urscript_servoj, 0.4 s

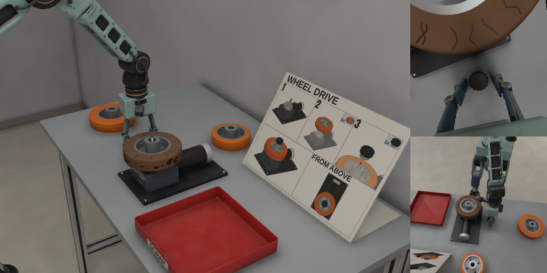R joints -5 54 12 88 -15 39 -68, 569 133 28, 1 0 -100, -100 -5 -1, 64. Torso joints 416. Base. Camera 236 -1091 779, 36 79 -49, 91 -41 0
servoj([-0.0952, 0.9384, 0.2114, 1.5425, -0.2703, 0.6828, -1.1912])
rq_move(137)
set_torso([0.416])
set_base([0.000, 0.000, 0.0000])

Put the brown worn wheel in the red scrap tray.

servoj([-0.0902, 0.9092, 0.2181, 1.5518, -0.2664, 0.7019, -1.1939])
